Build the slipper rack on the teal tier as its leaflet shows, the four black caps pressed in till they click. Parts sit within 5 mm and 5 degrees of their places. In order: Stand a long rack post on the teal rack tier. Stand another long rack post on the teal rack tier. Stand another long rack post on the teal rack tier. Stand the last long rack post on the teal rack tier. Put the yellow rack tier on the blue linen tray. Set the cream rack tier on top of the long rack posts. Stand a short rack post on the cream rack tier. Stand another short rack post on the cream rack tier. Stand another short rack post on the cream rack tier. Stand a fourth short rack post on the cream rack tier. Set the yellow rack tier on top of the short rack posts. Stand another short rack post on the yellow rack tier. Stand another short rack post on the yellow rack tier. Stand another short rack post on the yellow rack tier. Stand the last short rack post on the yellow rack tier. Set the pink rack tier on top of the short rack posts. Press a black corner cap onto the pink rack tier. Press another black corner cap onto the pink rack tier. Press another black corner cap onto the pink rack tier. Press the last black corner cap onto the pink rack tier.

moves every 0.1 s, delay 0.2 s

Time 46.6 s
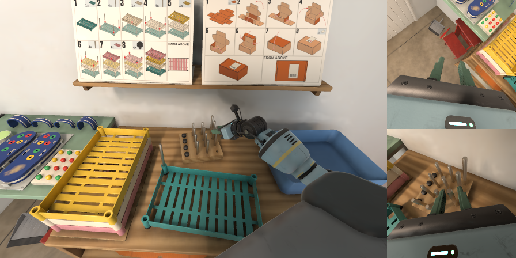C540 R527624398447557563577500564028e597603299 L357577238469580551585500552035e395509140 E473540

R500499499500500499472
hold
hold
hold
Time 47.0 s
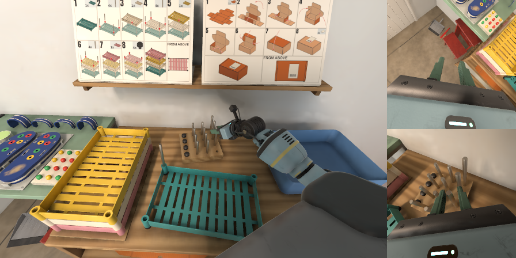C540 R527625399448557563577500564027e597603300 L357577238469580551586500552035e395509140 E473540

hold
hold
R500495500
R500489500
R501481500500501501500
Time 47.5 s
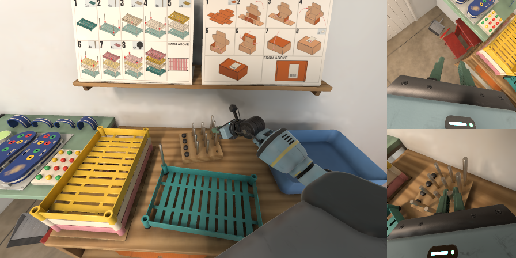C540 R527625399448558563577500564011e597603300 L357577238469580551586500552035e395509140 E473540

R500478499500500501500
R498479491499498500500
R496483482499495499500
R491489470499493499500
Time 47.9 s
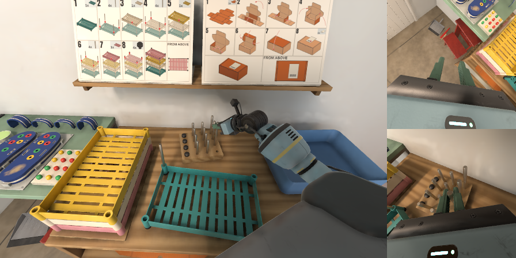C540 R527617398447557563577500564011e598601301 L357577238469580551586500552035e395509140 E473540

R486493460499490499500
R481494456499489499500
R477493456499488499500
R471493456499488499500
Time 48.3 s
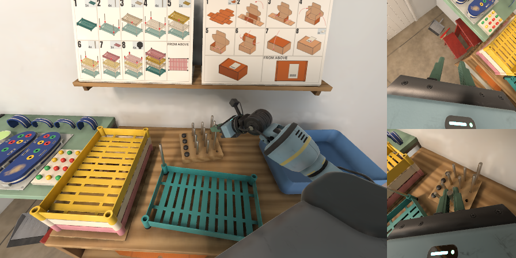C540 R523613387443559557570500571011e603599298 L357577238469580551586500552035e395509140 E473540

R466491457499488500500
R465491460499488500500
R467493463500489500500
R468494465500490501500
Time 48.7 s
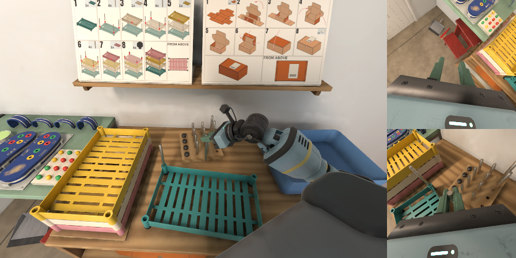C540 R509609366433560544555500583011e605600297 L357577238469580551585500552035e395509140 E473540

R467496464500490501500
R466497463501490501500
R466498461501490502500
R467499461500491502500
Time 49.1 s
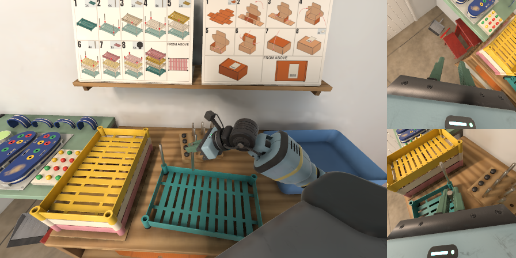C540 R494607350427560534542500591011e599603298 L357577238469580551585500552035e395509140 E473540

R468500463500492501500
R475500471500494501500
R483501480500496501500
R492500489
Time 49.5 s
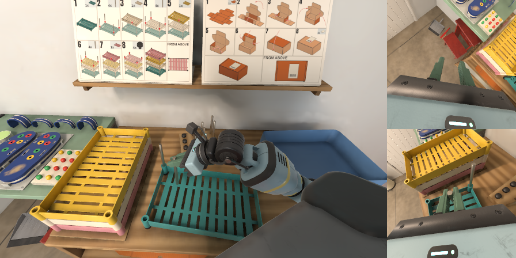C540 R480607334422558525530500595011e590608298 L357577238469580551585500552035e395509140 E473540

R497500497
R500500500
hold
hold
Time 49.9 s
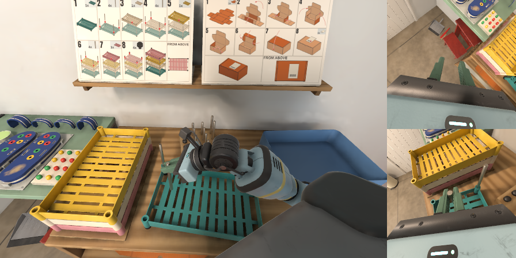C540 R477607330421557523528500596011e587610297 L357577238469580551586500552035e395509140 E473540

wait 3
R494500493500499500500
R488500486500498500500
R482500480500497500500
R480499476500496500500
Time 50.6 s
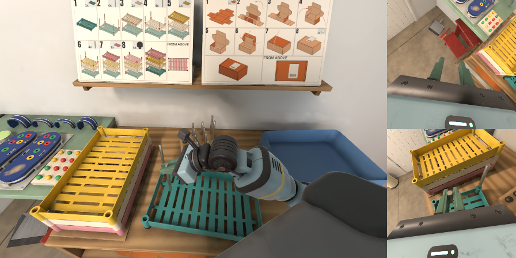C540 R475607328421557522527500596011e586610297 L357577238469580551586500552035e395509140 E473540

R480499476500496500500
R481500477500496500500
R481500479
R482500479500499500500
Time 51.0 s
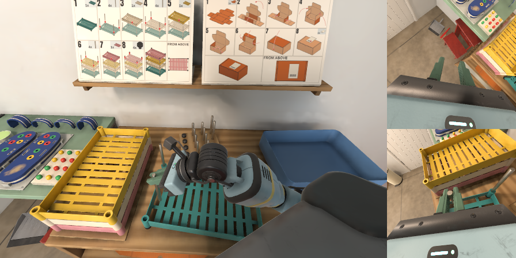C540 R468607320420557518522500597011e578613297 L357577238469580551585500552035e396509140 E473540

R484502481
R485503482
R488506486
R491508490
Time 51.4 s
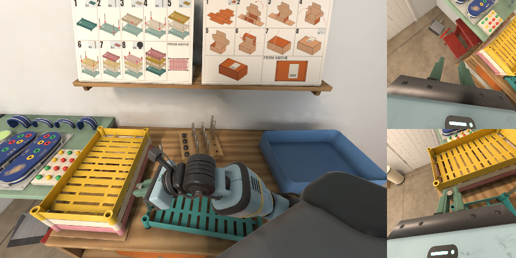C540 R460607310420557517520500598011e570616295 L357577238469580551585500552035e396509140 E473540

R495508495
R499508498
R501507499
R501506500
